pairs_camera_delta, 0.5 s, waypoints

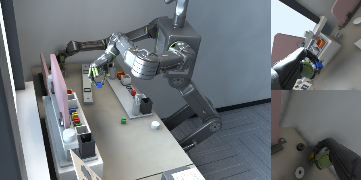R -506 -179 1780, -25 72 65, -65 -62 44, 24, tips 15 27 124, 24 66 126, 6 66 125, -10 40 66, -21 39 60. L -172 -36 1248, 2 98 19, 95 -8 30, 18, tips 15 -30 124, 24 -63 125, 6 -63 125, -10 -43 56, -22 -41 51. Base. Camera 879, 10 -84 -53

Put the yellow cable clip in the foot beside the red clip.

R: position x=+0 y=+6 z=+4 grip=-19 thumb thumb_x=+1 thumb_y=+17 thumb_z=-5 index index_x=-1 index_y=-9 index_z=-2 middle middle_x=+0 middle_y=-8 middle_z=-3 ring ring_x=+0 ring_y=+0 ring_z=-3 little little_x=+0 little_y=+0 little_z=-2 | L: position x=+0 y=+0 z=+0 grip=-15 thumb thumb_x=+2 thumb_y=-20 thumb_z=-7 index index_x=-1 index_y=+9 index_z=-3 middle middle_x=+0 middle_y=+10 middle_z=-4 ring ring_x=+0 ring_y=+0 ring_z=+0 little little_x=+1 little_y=+0 little_z=+1 | base forward=+0 left=+0 turn_left=+0.0
